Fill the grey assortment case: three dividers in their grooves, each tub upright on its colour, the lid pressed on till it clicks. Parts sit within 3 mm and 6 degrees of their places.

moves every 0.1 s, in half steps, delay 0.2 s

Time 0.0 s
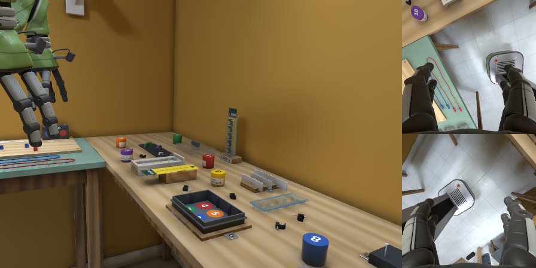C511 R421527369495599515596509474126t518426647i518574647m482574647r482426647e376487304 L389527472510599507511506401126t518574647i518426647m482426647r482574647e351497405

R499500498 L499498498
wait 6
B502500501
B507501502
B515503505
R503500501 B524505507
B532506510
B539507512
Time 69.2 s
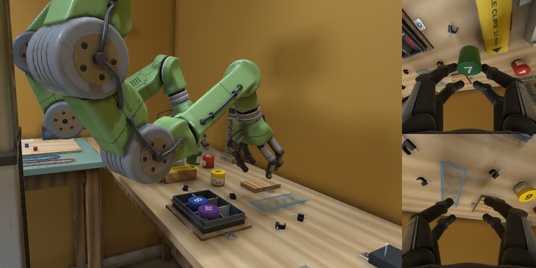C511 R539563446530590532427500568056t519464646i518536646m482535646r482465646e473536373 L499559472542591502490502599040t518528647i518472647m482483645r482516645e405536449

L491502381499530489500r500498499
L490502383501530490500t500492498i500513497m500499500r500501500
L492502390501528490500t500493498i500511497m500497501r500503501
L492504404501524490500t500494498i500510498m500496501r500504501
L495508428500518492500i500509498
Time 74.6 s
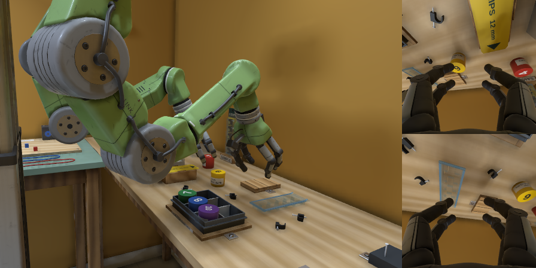C511 R538563448529590533425500566056t519464646i518536646m482535646r482465646e473536374 L504565490545589509477502597055t518536647i518464646m482464647r482535647e416539451

R447502576501474501500 L517498610503472500500
R442504582503472500500 L515500603503474500500
R442504582503472500500 L512502591503476500500
R444506576503474500500 L509508570503482500500
R451508566504476498500 L507512546504488498500
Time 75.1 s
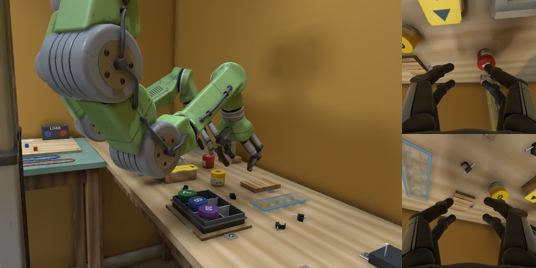C511 R525564467521590538413500549056t519464646i518536646m482535646r482465646e476536382 L509565518541589519456501590055t518536647i518464646m482464647r482535647e429539462

R463512550504482498500 L503512524503492500500
R475514531503488500500 L499506507
R485512516503492500500 L500502500
R493508505
R500502500
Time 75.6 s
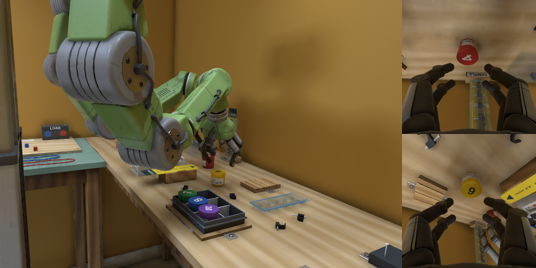C511 R516567481516589543406500535056t519464646i518536646m482535646r482465646e476536387 L510568527539589523448500586055t518536647i518464646m482464647r482535647e431539464

hold
hold
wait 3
L498496496
hold
L500498497
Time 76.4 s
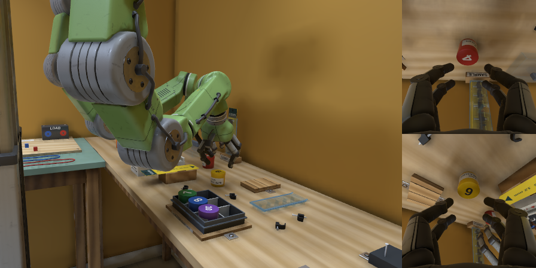C511 R515568482515589544406500533056t519464646i518536646m482535646r482465646e476536387 L510568527539589523448500586055t518536647i518464646m482464647r482535647e431539464

hold
hold
R497512494
R495526493499502499500
R497534494
R498530496
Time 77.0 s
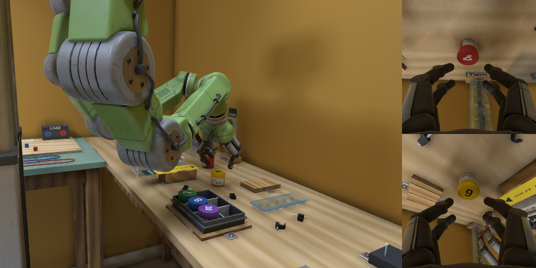C511 R515570481515589543406500533056t519464646i518536646m482535646r482465646e476536387 L510568527539589523448500586055t518536647i518464646m482464647r482535647e431539464

R499518499
hold
R499498499
hold
Rt500503500i500498500m500497500r500502500
Rt500508500i500492500m500492500r500508500
R500500497t500502500i500499500m500499500r500501500
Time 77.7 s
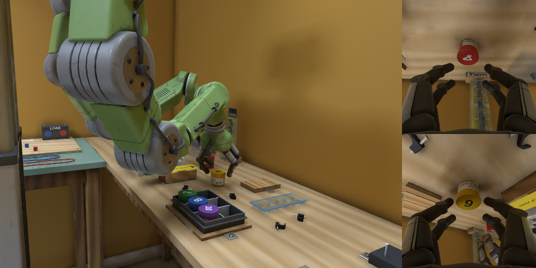C511 R515575481516589543406500534056t519464646i518536646m482535646r482465646e475537385 L510568527539589523448500586055t518536647i518464646m482464647r482535647e431539464

Rt500506499i500490498m500490498r500510499
Rt500502500i500498500m500498500r500501500
Rt500504500i500496500m500496500r500504500
Rt500500501i500500501m500500501
R499500499t500508498i500486497m500487497r500513497
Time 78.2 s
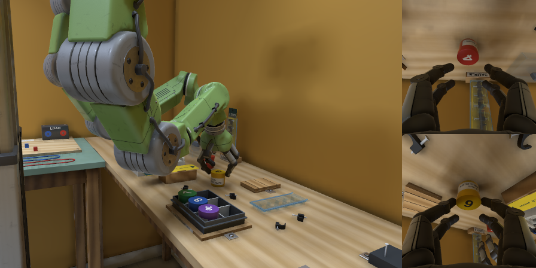C511 R515575481516589543406500534043t519470646i518530646m482527646r482472646e475537385 L510568527539589523448500586055t518536647i518464646m482464647r482535647e431539464

R499496499t500517494i500474491m500475491r500524492
R499482499t500523492i500467487m500470487r500529488
R500460497i500469488m500481492r500519492
R500436492499504501500t500522493i500469489m500492498r500509498
R501422482497510503500t500519494i500473491m500497500r500504500
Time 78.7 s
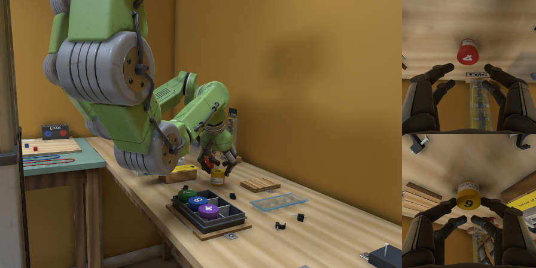C511 R515574481516589543406500534039t519472646i518527646m482506639r482493639e475537385 L510568527539589523448500586055t518536647i518464646m482464647r482535647e431539464

R501434466496520504500t500516496i500477493m500499501r500501501
R502460450495530506500t500513497i500481495m500503501r500497501
R501484442492536506500t500511498i500484496m500505502r500495502
R503494440492538506500t500509498i500487497m500508503r500492503
R503498440492538506500t500507499i500489498m500508503r500492503
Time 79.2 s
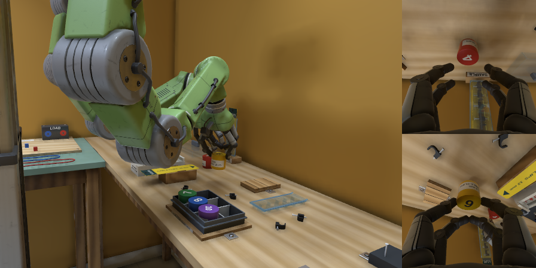C511 R515559473519591538413498549040t519472646i518528646m482507641r482492642e475534385 L510568527539589523448500586055t518536647i518464646m482464647r482535647e431539464

R503500440493538505500t500506498i500491498m500507502r500493502
R501500442494538503500m500505501r500495501
R501500442494538503500r500498500
R503500440494538500500t500510498i500486497m500497499r500503499
R504500442494538500500t500514497i500480495m500490497r500509497
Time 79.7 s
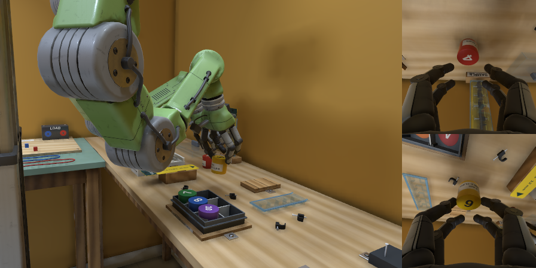C511 R516559458526593526433498575041t519472646i518528646m482517644r482482645e472534378 L510568527539589523448500586055t518536647i518464646m482464647r482535647e432539464

R503500443496536499500t500516496i500477493m500488496r500512496
R501500442496536499500t500515496i500479494m500492497r500508497
R501502442497538497500t500512497i500483495m500501500r500499500
R501500442498538496500t500509498i500487497m500507503r500493503
R501500442498538496500t500507499i500490498m500509504r500491504
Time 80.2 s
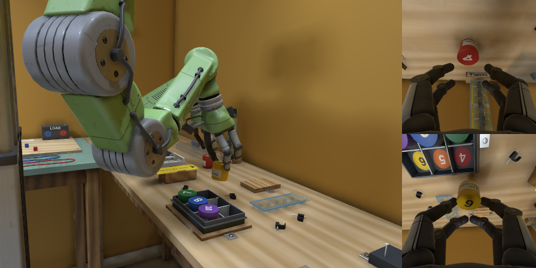C511 R517559445531594514458501591039t519472647i518528647m482507641r482492641e469534372 L510568527539589523448500586055t518536647i518464646m482464647r482535647e432539464

R501500442498536496500t500505499i500492498m500509503r500491503
R504500442498536493500t500505499i500493499m500507502r500493502
R503502440498538493500t500504499i500494499m500505501r500495501
R501500442500538492500t500505498i500492498m500502500r500498500
R502500445500536492500t500507498i500489497m500497499r500503499
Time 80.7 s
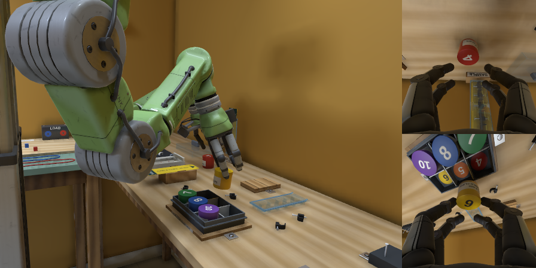C511 R518559428539592501493502600041t519472647i518528647m482518645r482481645e465534363 L510568527539589523448500586055t518536647i518464646m482464647r482535647e432539464

R502502448500532492500t500510497i500486496m500494498r500506498
R502506453501528493500t500513497i500481495m500490497r500510497
R501508466501522493500t500514496i500481494m500491497r500509497
R500510476500514494500t500513497i500482495m500495498r500505498
R501508487500508497500t500511497i500484496m500501500r500499500
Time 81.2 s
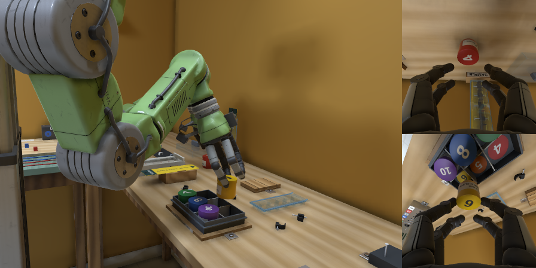C511 R518560416543590490520501598040t519472647i518528647m482514644r482485644e463534357 L510568527539589523448500586055t518536647i518464646m482464647r482535647e432539464

Rt500508498i500487497m500505502r500495502
R499500499t500507499i500490498m500507503r500493503
Rt500506499i500491498m500507502r500494502
Rr500496501
hold
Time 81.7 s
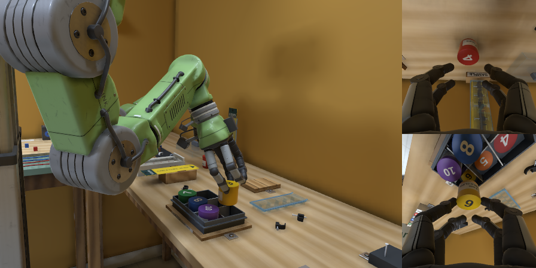C511 R519561413544589487527500596040t519472647i518528647m482515644r482485644e462535355 L510568527539589523448500586055t518536647i518464646m482464647r482535647e432539464

R499502499t500508498i500489497m500499500r500500499 L499500499
R499516499t500509498i500487497m500497499r500503499 L498512496
R499532499t500510497i500486496m500496499r500504499 L500526494501500499500
R499544499m500496499 L500534494
R500548500m500498500r500501500 L498530496
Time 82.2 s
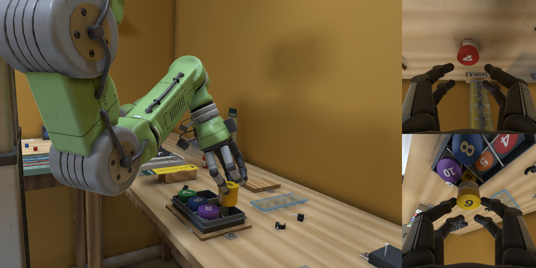C511 R519564413544589487527500596040t519472647i518528647m482516644r482484644e462536355 L510570527539589523448500586055t518536647i518464646m482464647r482535647e431539463

R499542499t500508498i500487497m500500501 L498518496
R499530499i500488497m500502500r500498500
R499514499t500507498i500489497m500502500
R499504499i500490498m500502501r500497501
Rt500508498i500489497m500501500r500499500
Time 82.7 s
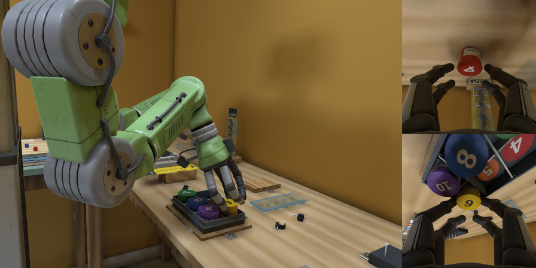C511 R519574413544589487527500596040t519472647i518528647m482515644r482485644e461539353 L510575526539589524448500586055t518536647i518464646m482464647r482535647e430540462

Rt500511497i500485496m500497499r500503499
Rt500508498i500488497 Lt500497500i500503500m500503500r500497500
Rt500503499i500496499m500499500r500501500 Lt500491500i500508500m500508500r500491500
R499498499t500499500i500501500m500503501r500497501 L500500500t500498500i500501500m500502500r500498500
Rt500498500i500501500m500504501r500496501 Lt500493498i500511498m500511498r500489498
R499498499t500498500i500502500m500505501r500496501 L499500499t500497500i500502500m500502500r500497500
